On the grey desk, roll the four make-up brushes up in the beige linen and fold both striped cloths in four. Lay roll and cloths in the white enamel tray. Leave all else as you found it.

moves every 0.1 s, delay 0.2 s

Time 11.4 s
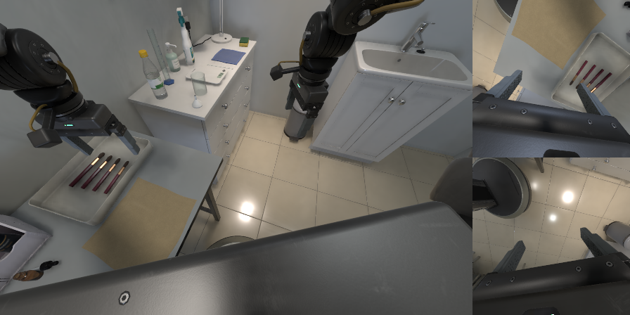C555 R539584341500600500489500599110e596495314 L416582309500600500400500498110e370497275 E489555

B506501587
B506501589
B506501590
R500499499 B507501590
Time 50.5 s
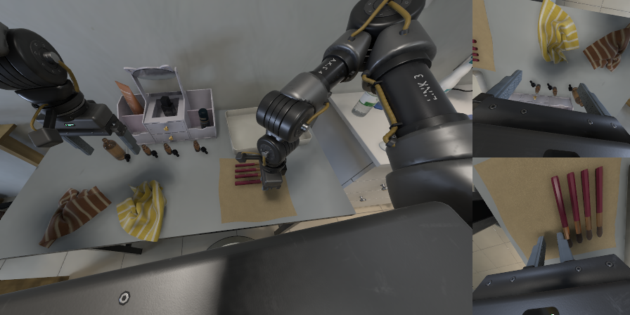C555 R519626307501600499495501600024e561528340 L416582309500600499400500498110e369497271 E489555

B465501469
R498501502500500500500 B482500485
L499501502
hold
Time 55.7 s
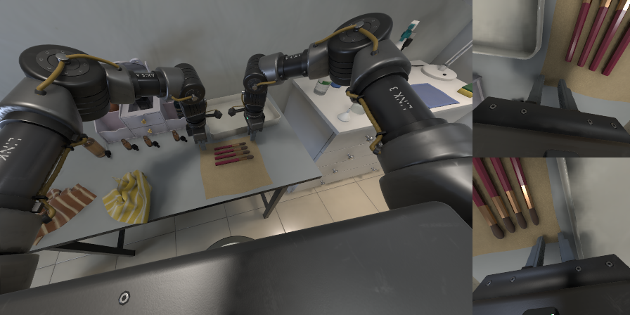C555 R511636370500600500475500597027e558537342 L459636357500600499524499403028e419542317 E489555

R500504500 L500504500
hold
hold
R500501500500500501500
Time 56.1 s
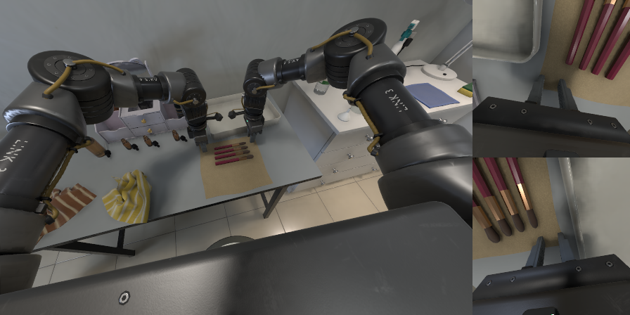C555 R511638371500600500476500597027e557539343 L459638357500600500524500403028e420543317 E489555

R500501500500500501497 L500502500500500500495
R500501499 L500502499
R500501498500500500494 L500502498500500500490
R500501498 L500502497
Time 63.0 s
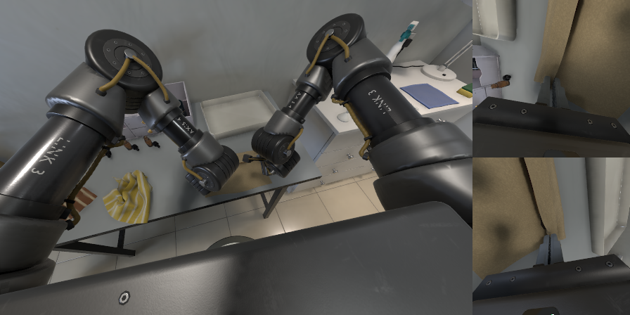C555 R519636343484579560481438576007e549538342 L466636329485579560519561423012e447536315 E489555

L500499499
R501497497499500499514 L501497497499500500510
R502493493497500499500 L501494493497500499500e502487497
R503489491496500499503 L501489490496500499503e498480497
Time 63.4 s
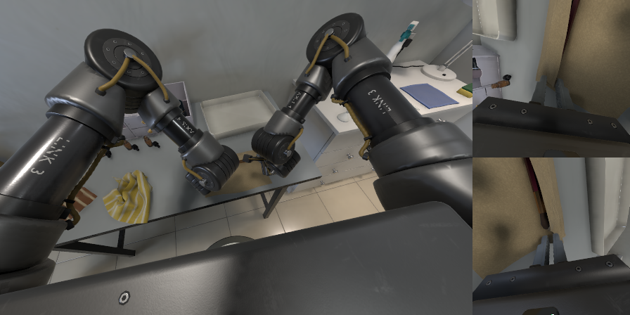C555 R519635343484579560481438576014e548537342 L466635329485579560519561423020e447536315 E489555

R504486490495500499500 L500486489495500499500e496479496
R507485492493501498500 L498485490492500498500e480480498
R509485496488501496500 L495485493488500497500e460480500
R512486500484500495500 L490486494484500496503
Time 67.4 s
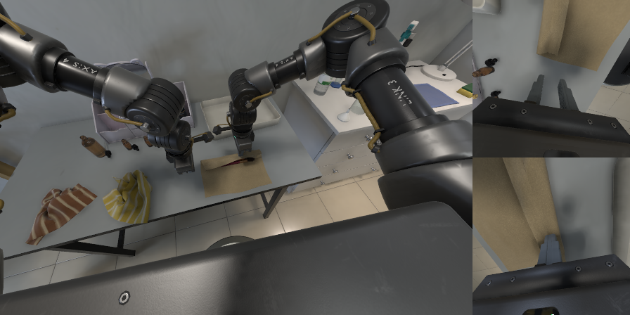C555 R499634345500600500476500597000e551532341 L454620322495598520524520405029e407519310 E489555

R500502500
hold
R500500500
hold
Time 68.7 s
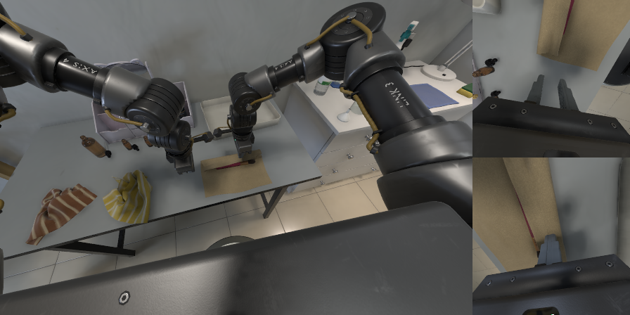C555 R499636344499600500476500597000e551533341 L454620322495598520524520405029e407519310 E489555

R502501493
R502501495
R501501497
hold
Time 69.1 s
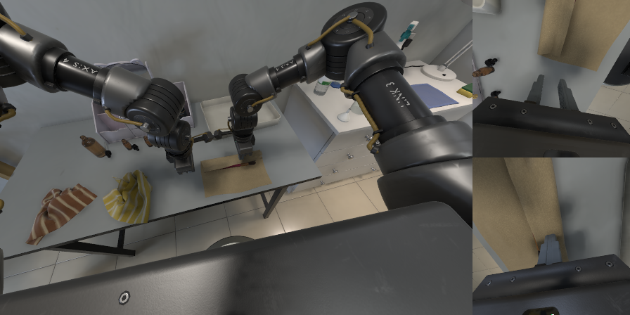C555 R500636342499600500476500597000e552533342 L454621322495598520524520405029e407519310 E489555

hold
hold
R501500498
R501500495e498497499
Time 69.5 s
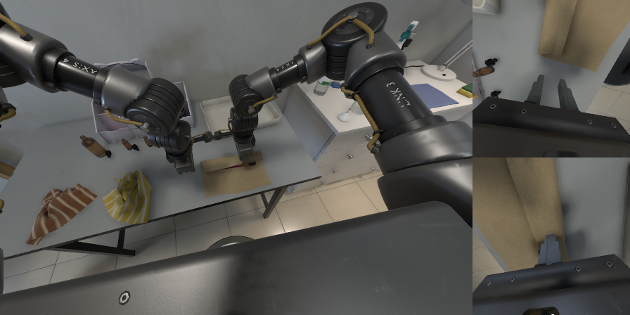C555 R500636341499600500476500597000e552533342 L454620322495598520524520405029e407519310 E489555

R502500494
R502500494
R502500495
R501500494
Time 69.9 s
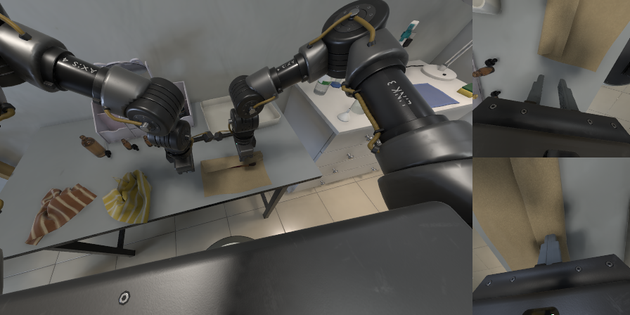C555 R500635339500600500476500597000e552532341 L454620322495598520524520405029e407519310 E489555

R501500494
R501500494
R501499494
R502499494
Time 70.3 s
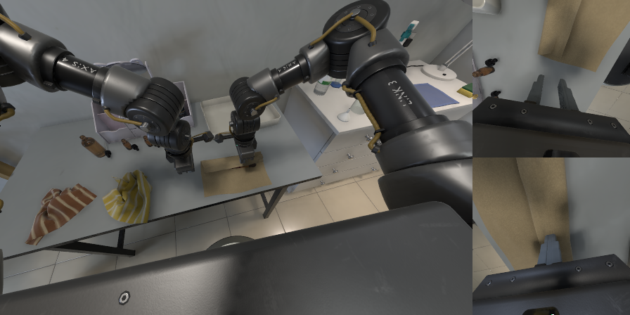C555 R501635337500600500476500597000e552532341 L454620322495598520524520405029e407519310 E489555

R502500494
R501500495
hold
hold
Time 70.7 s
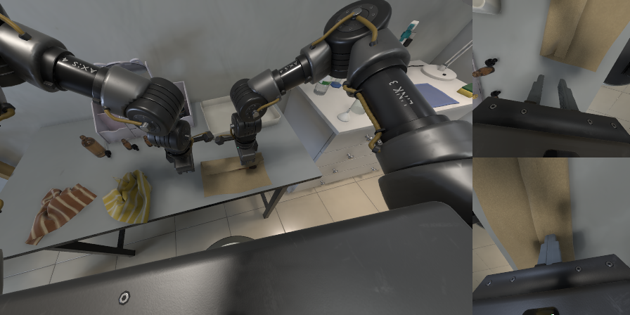C555 R502635335499600500476500597000e553532341 L454620322495598520524520405029e407519310 E489555

hold
hold
R502493500500500500510 L502501501498500500504
R504487501500500500514 L504503501496500499507
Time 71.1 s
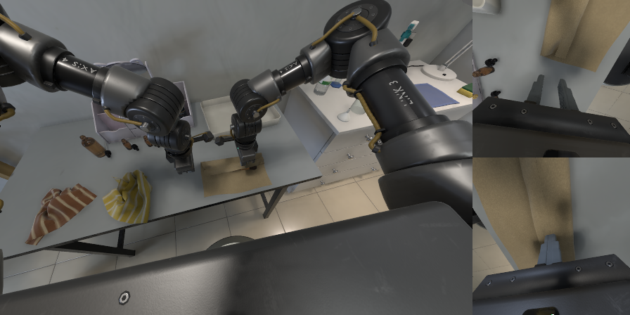C555 R502635334500600500476500597000e553532341 L454620322495598520524520405029e407519310 E489555

R506485503 L506504501495500499500
R507488503500500500511 L506505501495500499504
R509491503 L507505502496500499500
R512494503500500500509 L507506501496500499504
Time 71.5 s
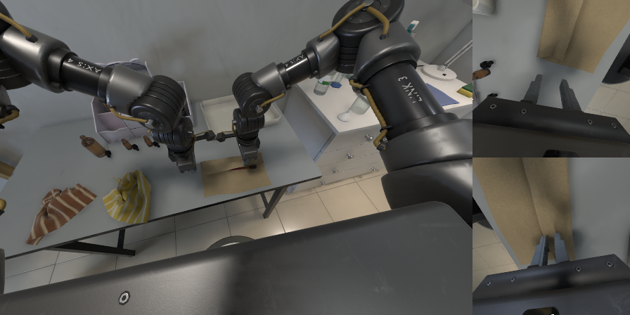C555 R503631335499600500476500597020e555529341 L456621323496599515524515404040e407520310 E489555

R516496504 L508506501495500499500
R519498505500500500509 L508506501495500498504
R523498506e519495497 L509506502495500498500
R526499506500500500510 L509507502495500499504
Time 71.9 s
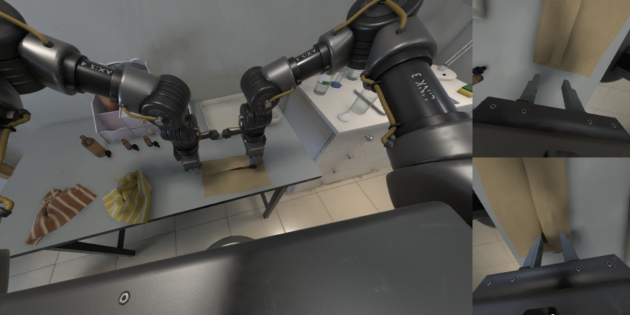C555 R509628336499600500476500597039e560527340 L459624323498600508524508403048e409523311 E489555

R528498506 L509508501495500499500
R530499506 L509508501496500499500
R520499504 L506505500
R508500502
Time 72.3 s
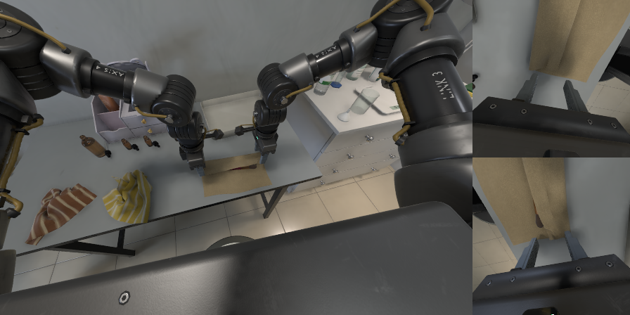C555 R519628339499600500476500597052e570526339 L463627324500600501524501403052e411526313 E489555

L499500500
L499500500
hold
R498505501500500500497 L502504501500500500495
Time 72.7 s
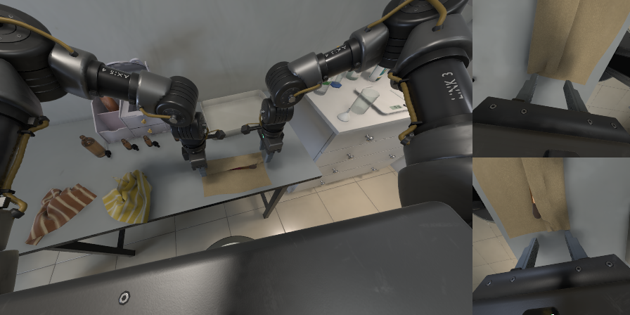C555 R523628340499600500476500597052e575526338 L464628324500600500524500403052e412527313 E489555

R493512502 L505512503
R489517503 L505517505500500500489e509510504
R490517503500500500497 L504518504
R494515502500500500496 L503514502
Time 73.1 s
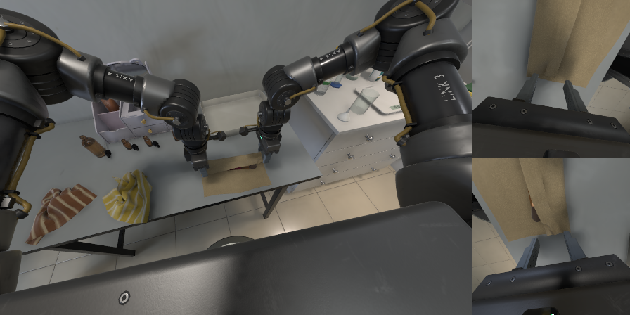C555 R521631340499600500476500597049e573527339 L465631325500600500524500403044e412529314 E489555

R498511500 L502512500
R500509500 L501509500
R500507500 L500508500
R500505500 L500505500
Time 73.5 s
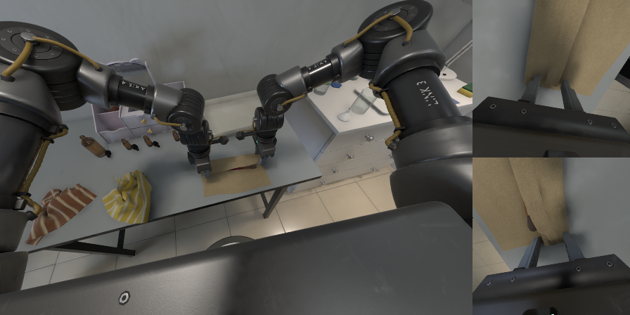C555 R519636341500600500476500597045e570532341 L466636326500600500524500403041e415533315 E489555

hold
R500501499 L500500500
hold
hold
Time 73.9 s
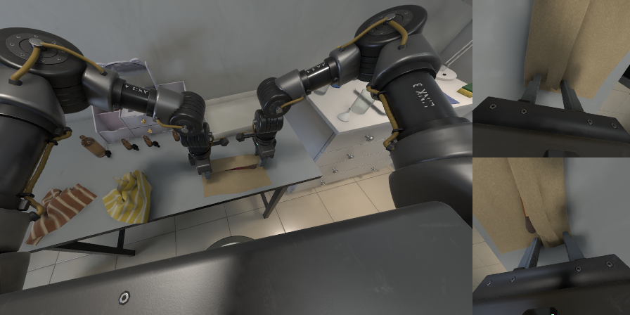C555 R519638341499600500476500597045e570534341 L466638326500600500524500403041e415535316 E489555

hold
R500499499500500500491 L500500498500500500492
R500499497500500500484 L500500497500500500485
R501500496 L501500496
R501500496500500500479 L501500497500500500492
R501500496 L501500497
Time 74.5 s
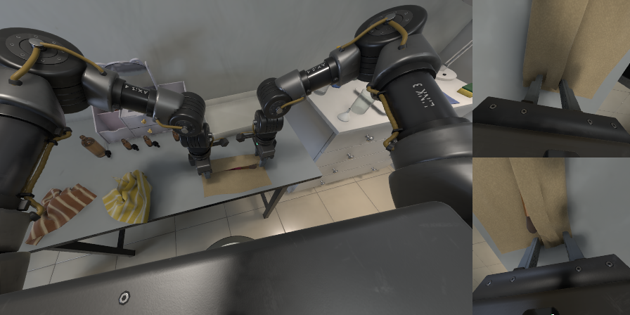C555 R519638340499600500476500597044e570534341 L466638325500600500524500403027e415535316 E489555

R501500496500500500491 L501500496500500500493
R501500496 L501499496
R501500496500500500495 L501499496500500500496
R501500496 L501500497
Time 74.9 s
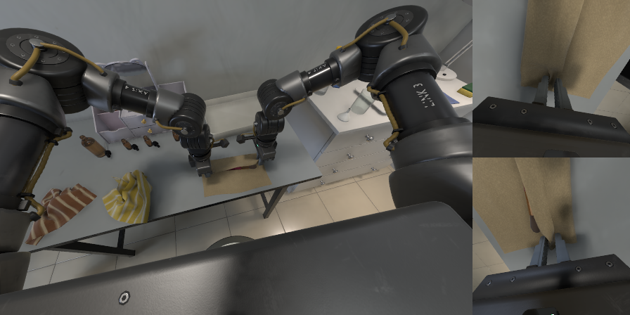C555 R519638339499600500476500597013e570534341 L466638324500600500524500403012e415535316 E489555

R501500496500500500495 L501500496500500500495
R501500496e499496500 L501500496
R501501495 L501500497
hold
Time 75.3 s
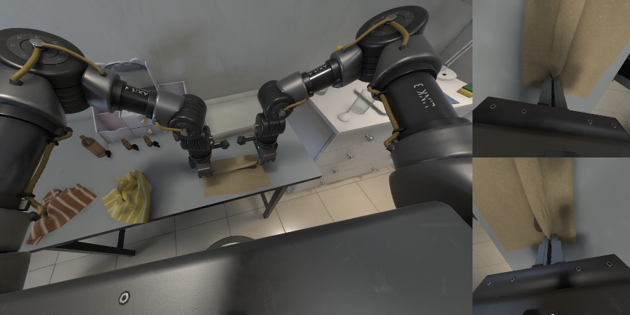C555 R520638337499600500476500597003e570534341 L467638323500600500524500403002e416535316 E489555

R501502498 L500500499
hold
hold
hold
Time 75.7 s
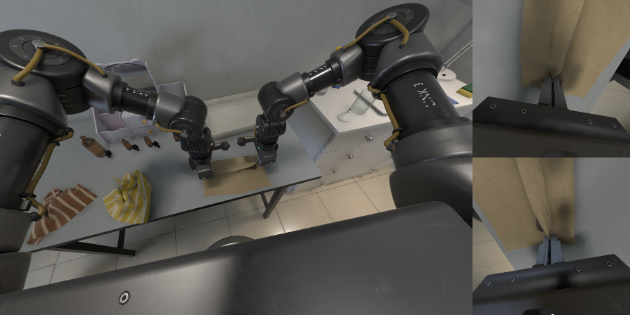C555 R520638336499600500476500597003e570534341 L467639322500600500524500403002e416536316 E489555

R501496500 L500495501
R501491500 L499489503
R501487501 L499486503
R500486501 L499486502
R499486502 L499486503
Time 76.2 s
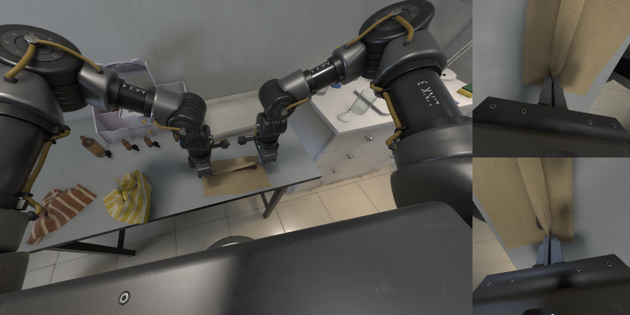C555 R520636336499600500476500597002e571532341 L467636322500600500524500403002e415534315 E489555

R499486502 L499486503
R500486502 L499486503
R500486502 L499486502
R500486502 L499486502
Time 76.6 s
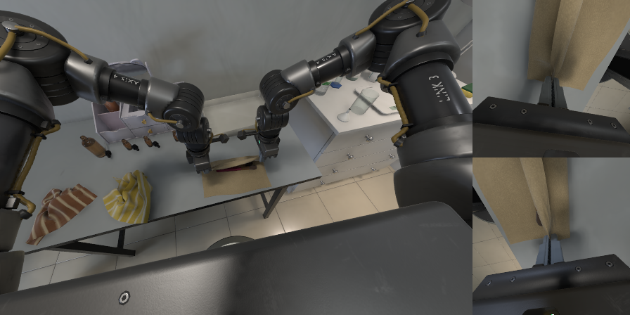C555 R520630337499600500476500597002e572528340 L466630323500600500524500403002e414530314 E489555

R499486502 L499487502
R499487502 L500486502e500487496
R499487503 L500487502e500487496
R500491502 L500491501
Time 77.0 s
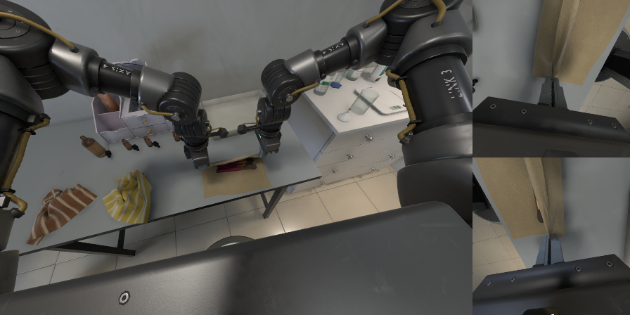C555 R520625338499600500476500597002e573524338 L466625324500600500524500403002e413526313 E489555

hold
hold
hold
hold
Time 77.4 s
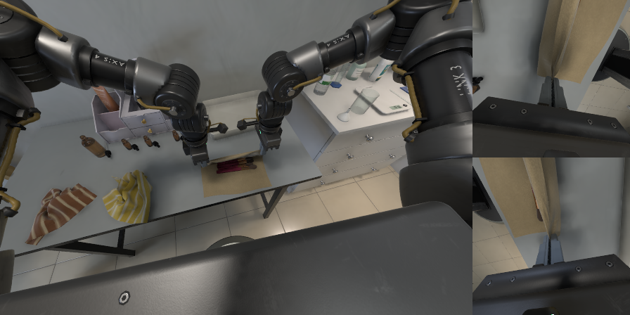C555 R520621338499600500476500597002e573521338 L466621325500600500524500403002e413522312 E489555

hold
R500495499 L500495499
R500491498 L501490498
R500488498 L501487497
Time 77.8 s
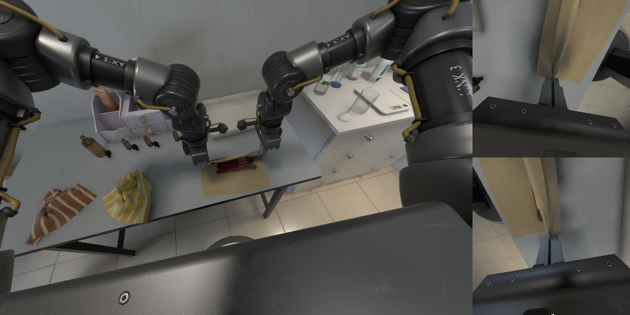C555 R520621338499600500476500597002e573521338 L466621325500600500524500403002e413522312 E489555

R501488497 L501487496
R501489497 L500488496
R501490497e500489496 L500488497
R501490497 L500489496
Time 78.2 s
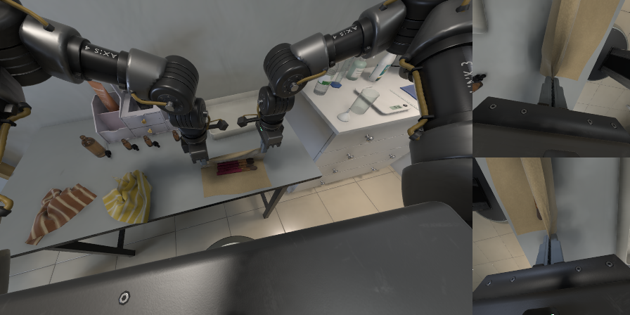C555 R520617338499600500476500597002e574519337 L466616324500600500524500403002e413519311 E489555

R500490497 L501489496
R501491496 L501490495
R501492496 L502490496
R501492495 L501490495
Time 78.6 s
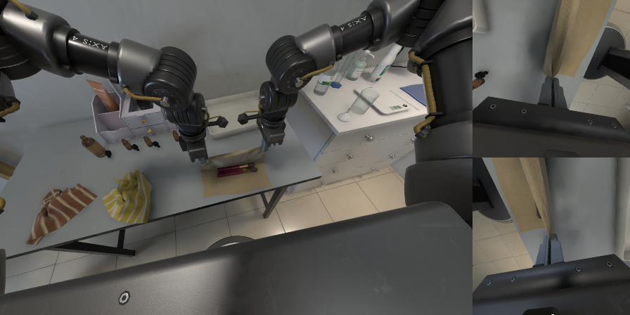C555 R520613336499600500476500597002e575515335 L467612322500600500524500403002e413516310 E489555

R501492496 L501491495
R501494497 L501494496
R500498499
hold
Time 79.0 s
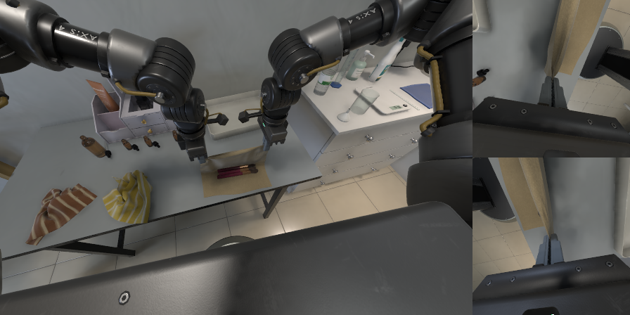C555 R521610335499600500476500597002e576513334 L467608320500600500524500403002e412513309 E489555

hold
hold
hold
R499500505499500499500 L498501507499500500500
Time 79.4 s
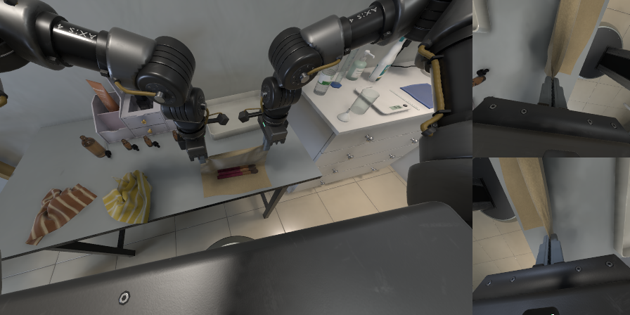C555 R520610335499600500476500597002e576512333 L467608320500600500524500403002e412513308 E489555

R498500510498500499500 L496502515497500499500
R496501515497500499500 L495503520496500499500
R495502518497500499500 L494504521497500499500
R495502519497500499500 L495505521497500499500
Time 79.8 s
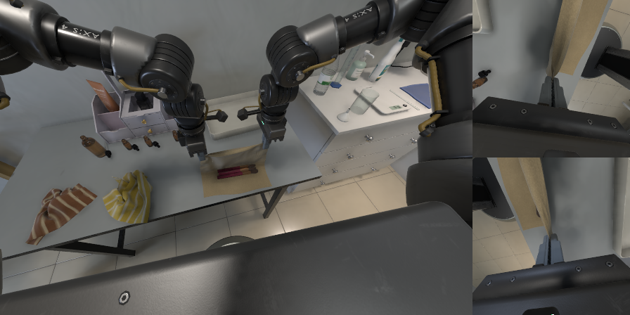C555 R520610337500600498476502597002e575513334 L466609324501600497524497403002e412514309 E489555

R496502520497500499500 L495506522497500499500e503504502
R495505523496500499500 L494508524496500499500
R494509525495500499500 L494510526495500499500
R493513526495500499500 L493513526494500499500
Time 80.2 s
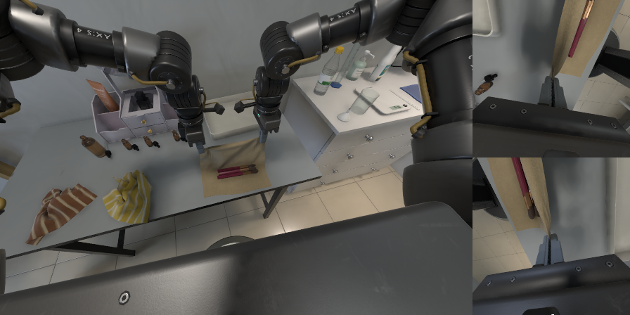C555 R518611345502600493476507597002e571514335 L464611333502600492524492403002e412516310 E489555

R493515525495500499500 L494515525495500499500
R495516522495500499500e476513506 L495515522496500499500
R496515518496500499500 L496515518496500499500
R497514515497500499500 L496514514496500499500
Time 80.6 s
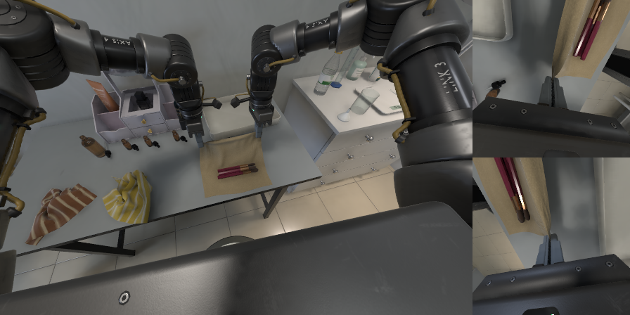C555 R515616355503599485476515596002e564519338 L461616343504599485524484404002e417521312 E489555

R497514512497500499500 L497515512496500499500
R497515512496500499500 L497516512497500499500
R497517512496500499500 L497517511496500499500
R496518511496500499500 L497518511496500499500
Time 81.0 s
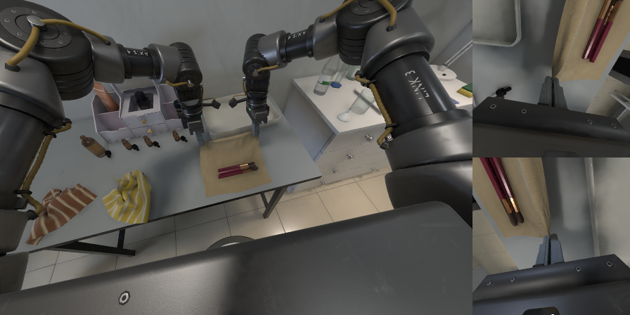C555 R514622361505598480476521595002e556525340 L460622349506598479523478405002e422528315 E489555

R497520510496500498500e478525503 L498520510496500499500
R498521511496500498500 L498521510496499499500
R498522511495500499500 L497521511495499499500
R497520512495500499500 L496520512495500499500
